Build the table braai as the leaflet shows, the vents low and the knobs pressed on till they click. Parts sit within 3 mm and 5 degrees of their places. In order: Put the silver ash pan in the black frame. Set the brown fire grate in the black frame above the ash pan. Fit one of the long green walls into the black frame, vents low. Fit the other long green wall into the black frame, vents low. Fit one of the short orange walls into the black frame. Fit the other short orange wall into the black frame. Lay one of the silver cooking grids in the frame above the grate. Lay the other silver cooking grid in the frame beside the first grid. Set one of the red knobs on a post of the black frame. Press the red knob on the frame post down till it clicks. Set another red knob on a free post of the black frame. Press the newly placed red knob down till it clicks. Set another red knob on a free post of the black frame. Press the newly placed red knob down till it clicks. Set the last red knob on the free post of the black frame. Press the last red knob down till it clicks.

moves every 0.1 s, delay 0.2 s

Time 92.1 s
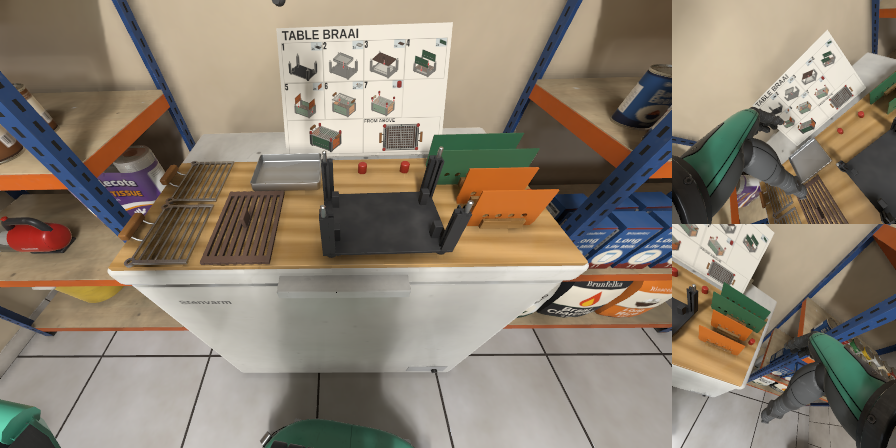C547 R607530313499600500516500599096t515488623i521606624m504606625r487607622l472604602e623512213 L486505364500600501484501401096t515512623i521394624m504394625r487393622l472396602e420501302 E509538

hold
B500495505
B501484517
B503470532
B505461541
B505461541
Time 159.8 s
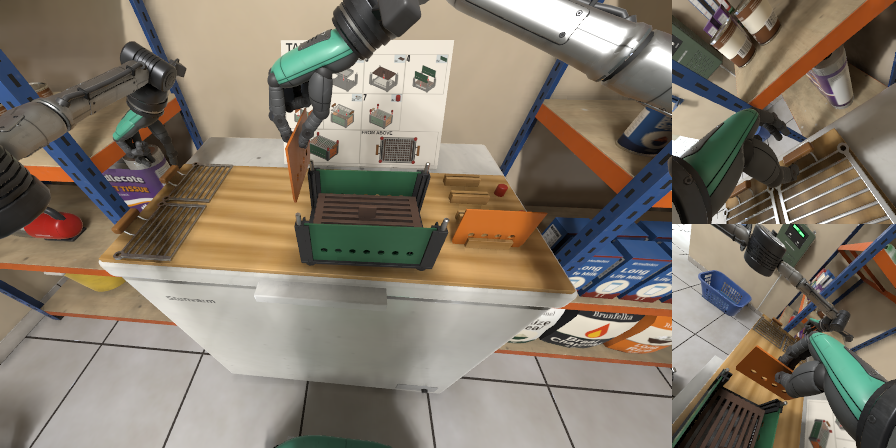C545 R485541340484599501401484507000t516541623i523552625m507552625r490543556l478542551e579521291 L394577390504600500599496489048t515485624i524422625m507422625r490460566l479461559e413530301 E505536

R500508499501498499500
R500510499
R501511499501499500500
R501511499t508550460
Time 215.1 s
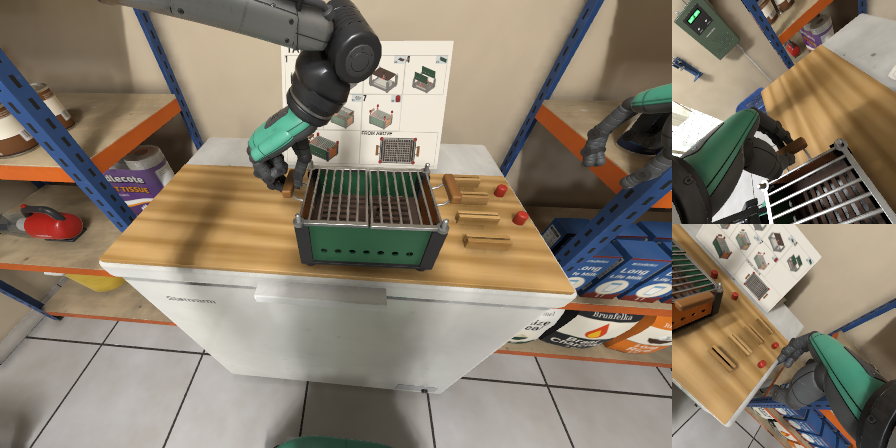C545 R594548329500600500485500599037t515521624i524573625m506572625r490541565l479539559e626526229 L479560342504600504599496491009t516468624i524444626m506444625r490457556l478458551e433490295 E505536

R500505503t500495500i500505500m500505500 Lt504467486i496519492m499515493
R499511507 Lt499500500i500501500m500501500
R499520513 L500499500t500501500i499499500m500499500
R499529519 L500498501500500500500t499501499i498498499m499499499
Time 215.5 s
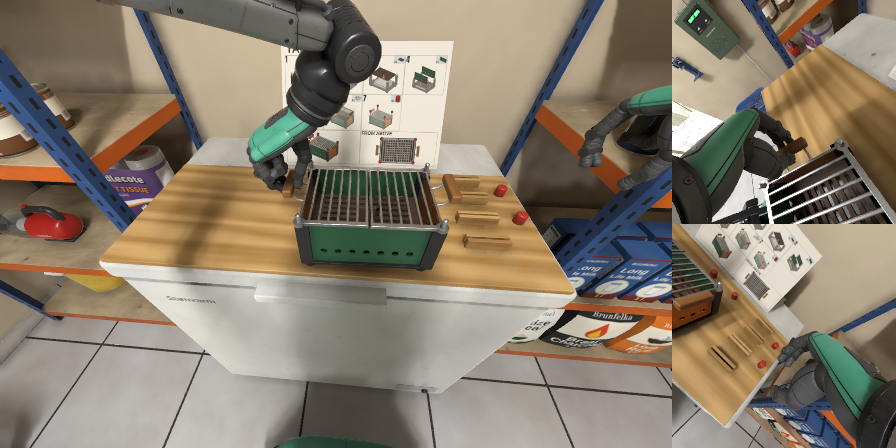C545 R594550330500600500485500599041t515519624i524575625m507575625r490541565l479539559e626526229 L479560342505600504599496491010t517468624i526444626m507444625r490457556l478458551e433490295 E505536

R499536524 L500495501t500500499i499498499m499498499
R498539526 L499491500500501500500t500501499i499497500m500497500e500494496
R498539524 L496487500500504500500t499505500i499491500m500491500r500502504l500501503
R498536521 L493484500500508500500t499510500i500487500m500487500r500501503
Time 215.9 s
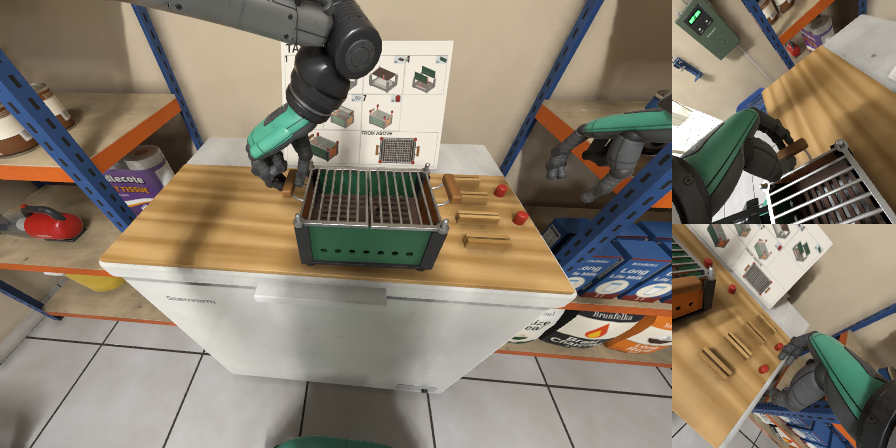C545 R594563338500600499485501599046t515516624i524578625m507577625r490541565l479539559e626527234 L479559342504600504599496491015t516472624i524441625m506441625r490457556l478458551e432490295 E505536

R499529515 L489484500500513500500t499508501r500502507l501502506
R499520509 L486485501500517501500t500503501r500500504l501501503
R499512504 L485487501500519501500r500500504l500500503
R500506501 L484489501500519500500m500499501r500500502l500500502
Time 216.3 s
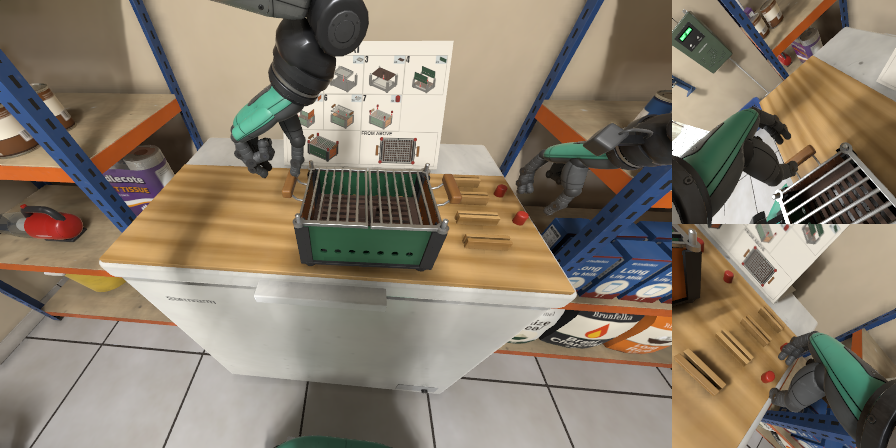C545 R593577346500600499485501599046t515516624i524578625m507577625r490541565l479539559e624529241 L476552342505600503597496476036t515480624i524429625m506429625r490459561l478460556e428487292 E505536

R500502500 L483492501499520500500r500500502e473498486
R500500499500501500500 L482495501499520501500r500500502
L481498502500519501500l501500501
L481500502500519500500r500501501
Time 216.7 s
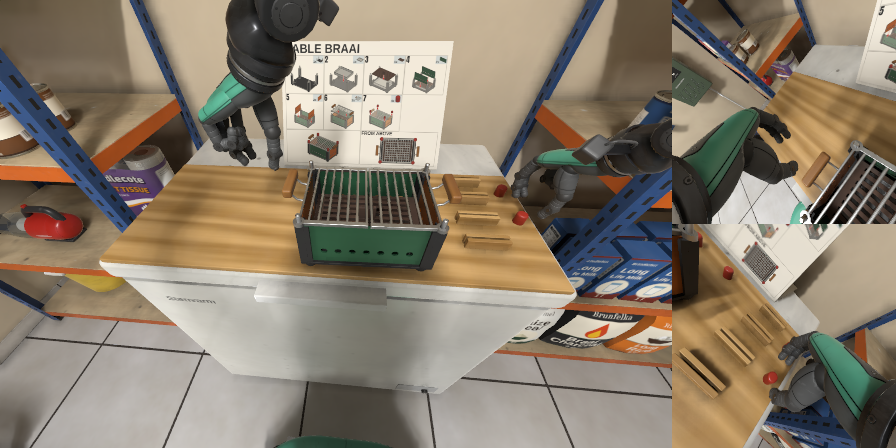C545 R593580347500600500485500599046t515516624i524578625m507577625r490541565l479539559e624530243 L469548343504600501586497449036t515479625i524428625m506427626r490459564l478460558e417486287 E505536

L481500501500520500500r500501501e466516488
L480500501500520501500l500501501e466520488
L480500501500519501500
R500500500 L481500502500519500500e470522485
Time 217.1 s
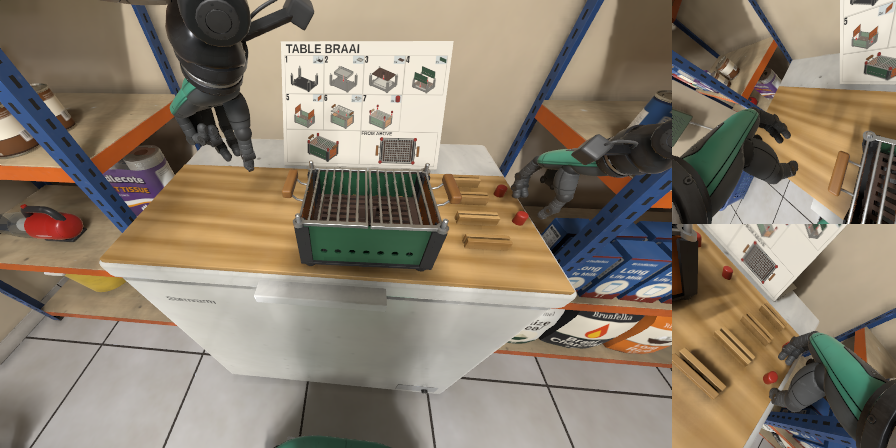C545 R593580347500600500486500599046t515516624i524578625m507577625r490541565l479539559e624530242 L460548344504600500567498426036t515479625i524428625m506427626r490459566l479460559e404490282 E505536

L481499502500520500500e470526485
L481500501500520500500
L481500501501519500500
L481500501501520500500
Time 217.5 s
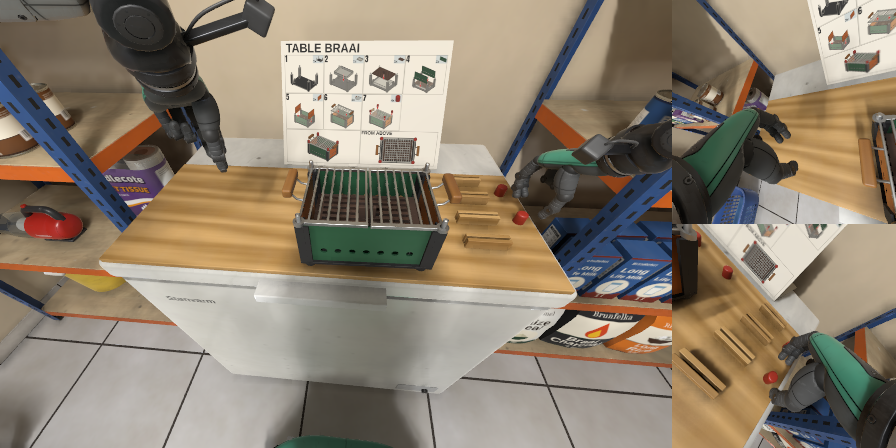C545 R593580347500600500486500599046t515516624i524578625m507577625r490541565l479539559e624530242 L452548345503600499543498410036t515479625i524428625m506427626r490460566l478461560e391500276 E505536

L480499501501520501500
L480499501500520501500
L481500502500520500500
L481500502500519500500
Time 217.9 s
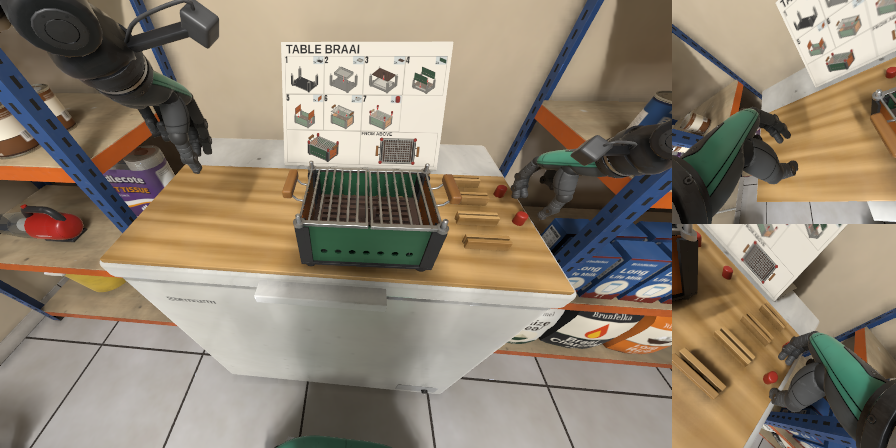C545 R593580347500600500486500599046t515516624i524578625m507577625r490541565l479539559e624530242 L443548345501600500515500401036t515479625i524428625m506427626r490460566l478461560e381509268 E505536

L481500501500519501500
L481500501501520501500
L482500501501519500500
L483500501500517500500
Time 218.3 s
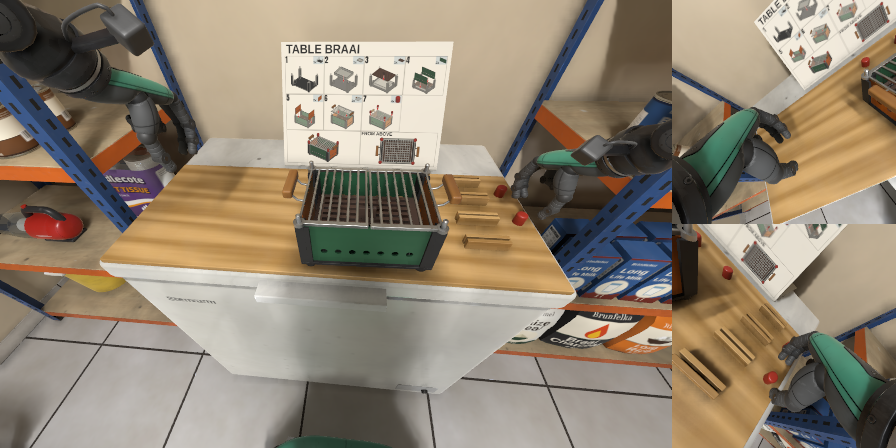C545 R593580347500600500486500599046t515516624i524578625m507577625r490541565l479539559e624530242 L435548346500600500486500401036t515479625i524428625m506427626r490460566l478461560e376517261 E505536

L488499501500512500500
L493499501500508500500
L497500500
hold
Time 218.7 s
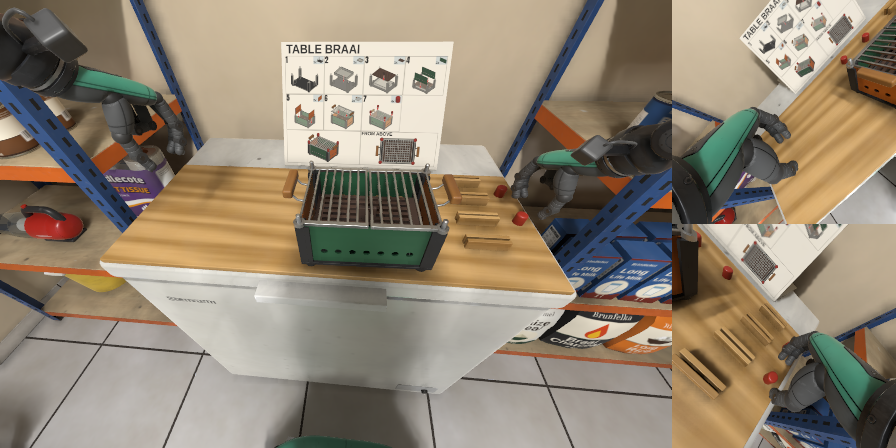C545 R593580347500600500486500599046t515516624i524578625m507577625r490541565l479539559e624530242 L429548347500600500465500406036t515479625i524428625m506427626r490460566l478461560e374521257 E505536

hold
hold
R500504500t500505500i500496500m500495500
R500509500
R500515500i500496500m500495500
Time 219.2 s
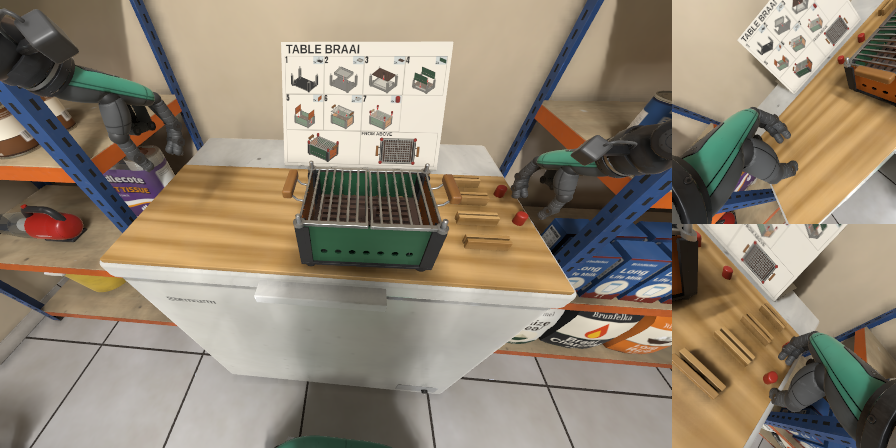C545 R593580347500600500486500599046t515516624i524578625m507577625r490541565l479539559e624530242 L429548347500600500463500407036t515479625i524428625m506427626r490460566l478461560e374522256 E505536

R500518500501500499500t500504500i500496500m500495500
R500515499i500496500m500495500
R500509500500500500500t500503500i500496500m500495500
R500504500t500503500i500496500m500495500
